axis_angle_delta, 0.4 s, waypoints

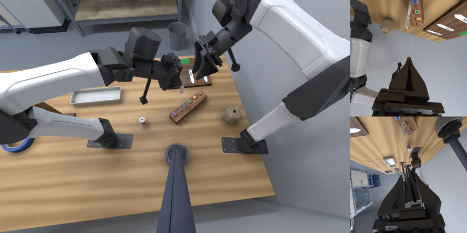R 251 -62 233, -31 72 -62, -94 -34 6, 31. L 232 0 196, 30 -80 -53, 94 35 0, 1. Camera -99 2 623, 42 2 -91, 4 -100 0

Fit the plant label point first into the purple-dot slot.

right position: -0.9 4.0 -1.9; rotation: 0.36 -0.91 0.18 3.1; gripper: 1.5
left position: 0.0 0.0 0.0; gripper: 0.0
